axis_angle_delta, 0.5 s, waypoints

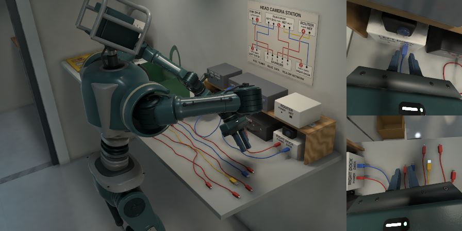R 417 -254 110, 12 -55 -82, -98 -22 0, 20. L 583 209 65, 57 1 -82, 1 -100 0, 25. Base. Camera -390 -1240 933, 40 79 -46, 86 -49 -9

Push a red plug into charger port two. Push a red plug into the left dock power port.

right position: 0.1 -0.9 -2.5; rotation: 0.01 0.02 -1.00 4.4
left position: -11.6 1.8 8.0; rotation: -0.01 0.00 1.00 33.5; gripper: 2.0
base: 0.0 0.0 0.0
